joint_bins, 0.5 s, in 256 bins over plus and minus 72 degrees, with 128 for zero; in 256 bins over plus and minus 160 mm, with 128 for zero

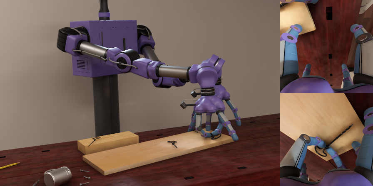R joints 68 -16 19 20 -98 -33, 795 -49 18, 12 -3 -99, 19 98 0, 9, tips 0 -14 161, 139 0 163, 0 14 161, -139 0 163. L joints 45 -15 63 41 -143 81, 696 119 39, -2 6 -100, -95 -32 0, 195, tips 0 110 179, 110 0 179, 0 -110 179, -110 0 179. Camera 1701 -1287 490, -73 67 -18, 68 73 -3

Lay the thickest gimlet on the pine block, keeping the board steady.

116 131 162 145 95 115 7 128 127 129 119 128 134 128 131 130 137 128 134 128 128 128 128 128 128 255 128 128 128 128 128 128 128 128 128 128 128 128
